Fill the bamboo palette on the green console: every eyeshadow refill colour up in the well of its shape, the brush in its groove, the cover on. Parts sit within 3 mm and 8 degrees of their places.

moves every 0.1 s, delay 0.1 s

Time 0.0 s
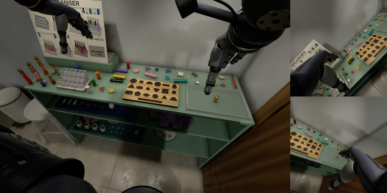C549 R543558317500600500541500591096t515488623i521606624m504606625r487607622l472604602e592488242 L442556358500600500459500409096t515512623i521394624m504394625r487393622l472396602e377548294

hold
R500498500 L500498500
R500492500e500492500 L500492500e500492500
R500484500e500483500 L500484500e500485500
R500478499e500479500 L500478499e500478500
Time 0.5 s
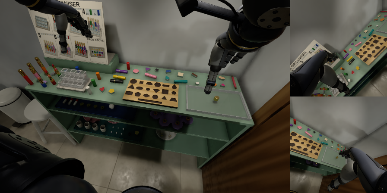C549 R543557317500600500541500591096t515488623i521606624m504606625r487607622l472604602e592489242 L442555358500600500459500409096t515512623i521394624m504394625r487393622l472396602e377549293

R500474499e501479498 L500474499e500473499
R501476500e500480499 L500475500e500475499
R501480500e500480500 L501480500e500480500
R500480500e500480500 L501481500e500481500
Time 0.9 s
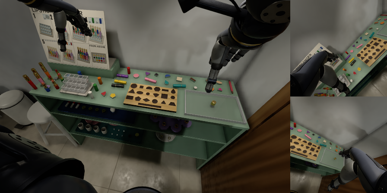C549 R543556317500600500541500591096t515488623i521606624m504606625r487607622l472604602e592489242 L442554358500600500459500409096t515512623i521394624m504394625r487393622l472396602e377547293

R500479500e500480500 L500480500e500479500
R500480500e500480500 L500480500e500480500
R500481500e500480501 L500480499e500481500
R500482500e500480501 L500482500e500483501
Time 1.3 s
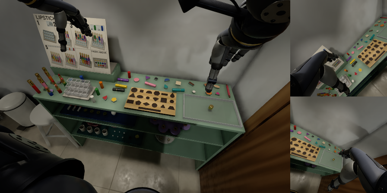C549 R543556317500600500541500591096t515488623i521606624m504606625r487607622l472604602e592489242 L442554358500600500459500409096t515512623i521394624m504394625r487393622l472396602e377547293

R500486500e500480502 L500485500e500487501
R500493500e500487501 L500493500e500494501
hold
hold
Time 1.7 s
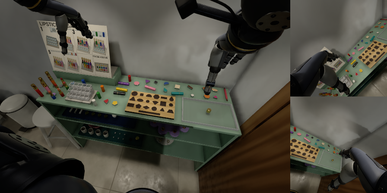C549 R543558317500600500541500591096t515488623i521606624m504606625r487607622l472604602e592488243 L442556358500600500459500409096t515512623i521394624m504394625r487393622l472396602e377549294

hold
hold
hold
B500500503
B500500511
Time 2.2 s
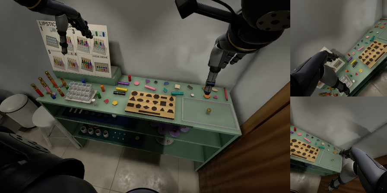C549 R543558317500600500541500591096t515488623i521606624m504606625r487607622l472604602e592488242 L442556358500600500459500409096t515512623i521394624m504394625r487393622l472396602e377549294

B500500521
B500500531
L498500499 B500500539
B500500548
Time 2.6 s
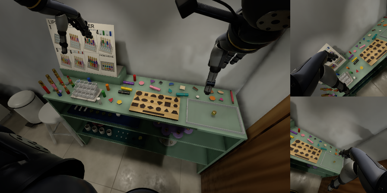C549 R543558317500600500541500591096t515488623i521606624m504606625r487607622l472604602e592488242 L442556358500600500459500409096t515512623i521394624m504394625r487393622l472396602e377549294

R499499500 B500500555
L499499500 B500500562
R499500500 B500500568
B500500572
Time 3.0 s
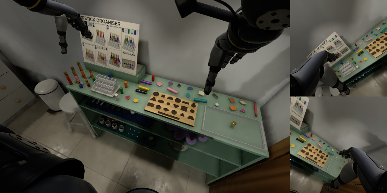C549 R543558317500600500541500591096t515488623i521606624m504606625r487607622l472604602e592488242 L441556358500600500459500409096t515512623i521394624m504394625r487393622l472396602e377549294

L499500499 B500500576
B500500578
B500500579
B500500579
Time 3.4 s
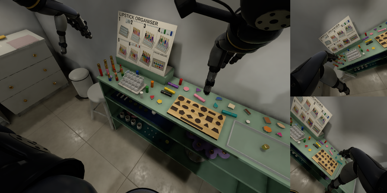C549 R542558317500600500541500591096t515488623i521606624m504606625r487607622l472604602e592488242 L441556357500600500459500409096t515512623i521394624m504394625r487393622l472396602e377550294

B500500579
B500500576
B500500572
B500500567
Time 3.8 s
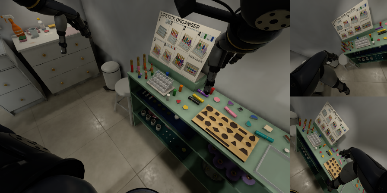C549 R542558317500600500541500591096t515488623i521606624m504606625r487607622l472604602e592488243 L441556357500600500459500409096t515512623i521394624m504394625r487393622l472396602e377550294

B500500562
B500500555
B500500547
B500500539
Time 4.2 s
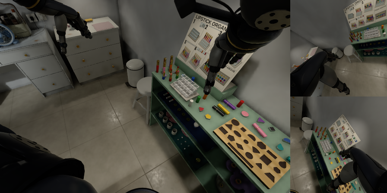C549 R542558317500600500541500591096t515488623i521606624m504606625r487607622l472604602e592488243 L441556357500600500459500409096t515512623i521394624m504394625r487393622l472396602e377550294

L502499500 B500500530
R502500499 B500500520
L502500500 B500500510
B503500503
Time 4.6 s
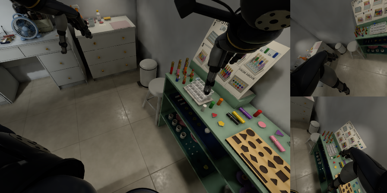C549 R543558317500600500541500591096t515488623i521606624m504606625r487607622l472604602e592488242 L442556358500600500459500409096t515512623i521394624m504394625r487393622l472396602e377549294

B511500500
B523500499
B535500499
B545500499
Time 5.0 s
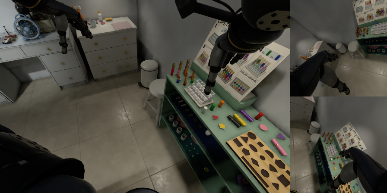C549 R543557317500600501541499591096t515488623i521606624m504606625r487607622l472604602e593488244 L442555358500600501459501409096t515512623i521394624m504394625r487393622l472396602e378549295

B553500500
B559500500
B563500500
B564500500
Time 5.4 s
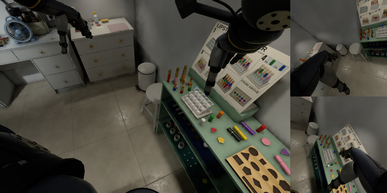C549 R543558317500600500541500591096t515488623i521606624m504606625r487607622l472604602e592488242 L442556358500600500459500409096t515512623i521394624m504394625r487393622l472396602e377549294

B562500500
B559500499
B553500499
B545500500
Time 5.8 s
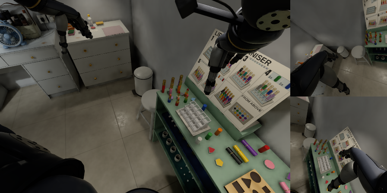C549 R543558317500600500541500591096t515488623i521606624m504606625r487607622l472604602e592488242 L442556357500600500459500409096t515512623i521394624m504394625r487393622l472396602e377549293

B535500500
B523500500
B511500500
B503500497
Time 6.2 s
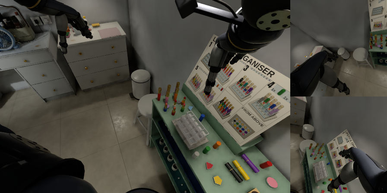C549 R543558317500600500541500591096t515488623i521606624m504606625r487607622l472604602e591488241 L442556357500600500459500409096t515512623i521394624m504394625r487393622l472396602e376548292

B500500490
B499500480
L503500501 B499500470
R503501501 B500500461
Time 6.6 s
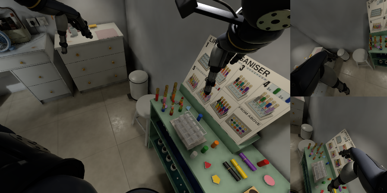C549 R543558317500600500541500591096t515488623i521606624m504606625r487607622l472604602e593488243 L442556358500600500459500409096t515512623i521394624m504394625r487393622l472396602e378549294

L502500501 B500500453
B500500446
B500500439
R501499499 L501499499 B500500433
